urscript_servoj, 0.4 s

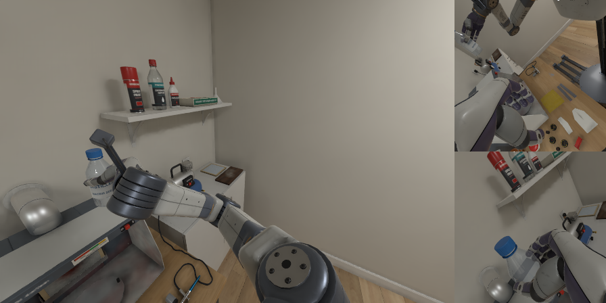R joints 58 36 -33 136 7 -111 126, 552 -208 547, 88 36 -32, 39 -92 3, 47, tips 18 11 125, 21 73 126, 4 73 126, -14 71 122, -27 66 109. L joints 108 63 -89 96 133 -89 -62, 467 267 447, 0 0 -100, 17 98 0, 50, tips 15 -14 125, 21 -80 125, 4 -80 126, -13 -80 122, -28 -82 109. Torso joints 763. Base. Head -59 22. Camera 98 -78 753, 48 -80 -37, -86 -52 0
servoj([1.0170, 0.6321, -0.5725, 2.3779, 0.1253, -1.9354, 2.1937]) # right
rq_move(129) # right
set_thumb([0.018, 0.011, 0.125]) # right
set_index([0.021, 0.073, 0.126]) # right
set_middle([0.004, 0.073, 0.126]) # right
set_ring([-0.014, 0.071, 0.122]) # right
set_little([-0.027, 0.066, 0.109]) # right
servoj([1.8763, 1.1029, -1.5607, 1.6691, 2.3177, -1.5481, -1.0826]) # left
rq_move(121) # left
set_thumb([0.015, -0.014, 0.125]) # left
set_index([0.021, -0.080, 0.125]) # left
set_middle([0.004, -0.080, 0.126]) # left
set_ring([-0.013, -0.080, 0.122]) # left
set_little([-0.028, -0.082, 0.109]) # left
set_torso([0.763])
set_base([0.000, 0.000, 0.0000])
set_head([-1.0298, 0.3846])

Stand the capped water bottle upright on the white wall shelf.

servoj([1.0179, 0.6311, -0.5732, 2.3771, 0.1248, -1.9360, 2.1936]) # right
rq_move(170) # right
set_thumb([0.018, 0.053, 0.114]) # right
set_index([0.020, 0.049, 0.118]) # right
set_middle([0.005, 0.058, 0.120]) # right
set_ring([-0.013, 0.067, 0.121]) # right
servoj([1.8758, 1.1030, -1.5607, 1.6685, 2.3179, -1.5482, -1.0835]) # left
set_base([0.000, 0.000, -0.0001])
